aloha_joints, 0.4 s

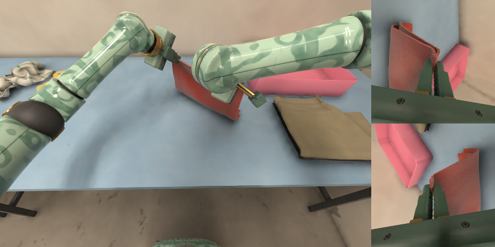R joints 115 22 -107 112 107 -135 85, 553 -161 193, 59 -50 -63, -50 39 -77, 5. L joints 78 17 -52 76 74 -74 -63, 708 34 188, 59 -48 -65, 50 -42 76, 6. Torso joints 257. Base. Head 0 52. Camera 176 0 485, 62 0 -79, 0 -100 0
[1.361, 0.300, -0.914, 1.335, 1.293, -1.285, -1.097, 0.05, 2.003, 0.386, -1.869, 1.948, 1.872, -2.348, 1.489, 0.04, 0.257, 0.000, 0.000, 0.000, -0.002, 0.906]

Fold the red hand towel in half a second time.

[1.275, 0.420, -0.932, 1.506, 1.319, -1.339, -1.033, 0.04, 1.982, 0.300, -1.918, 1.990, 1.916, -2.307, 1.621, 0.02, 0.257, 0.000, 0.000, 0.000, -0.002, 0.904]
